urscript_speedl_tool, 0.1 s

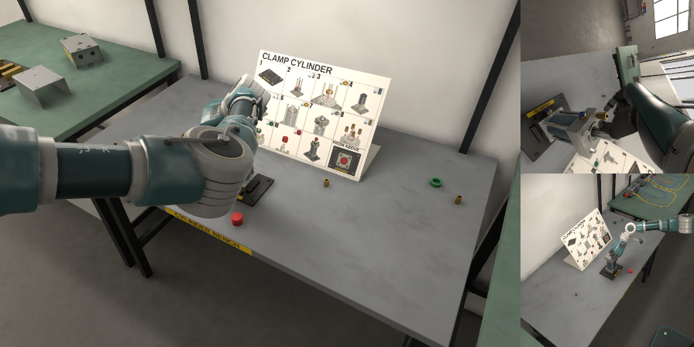R -129 577 786, 11 86 50, -98 0 22, 9, tips 15 30 124, 15 64 125, 6 44 74, -10 40 66, -21 39 60. Base. Camera 771, -4 67 74, 100 6 0

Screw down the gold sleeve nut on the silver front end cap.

speedl(in_tool([0.001, -0.004, -0.002, 0.01, 0.00, 0.04]), a=5)
rq_move(241)
set_thumb([0.000, 0.020, 0.000])
set_index([0.001, -0.023, 0.000])
set_middle([0.000, 0.000, 0.000])
set_ring([0.000, 0.000, 0.000])
set_little([0.000, 0.000, 0.000])
set_base([0.000, 0.000, 0.00])
